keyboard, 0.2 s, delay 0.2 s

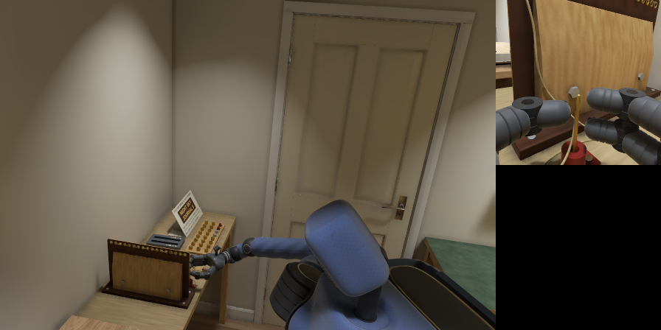R -188 999 1361, -77 0 -64, -64 -1 77, 13, tips 0 -18 159, 15 17 160, -15 17 160. Base. Camera 1073, 2 33 94, 100 -7 0

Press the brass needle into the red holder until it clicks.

> d1 r16
